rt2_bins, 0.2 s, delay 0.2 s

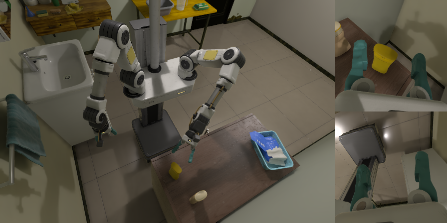R 268 -400 984, 0 0 -100, 0 -100 0, 72. L 519 -110 1007, 51 -76 -41, -83 -56 0, 72. Camera 696 -326 1741, -48 30 -83, 43 90 7

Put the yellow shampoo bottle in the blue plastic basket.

0 128 128 122 128 128 128 0 128 129 123 128 128 128 0
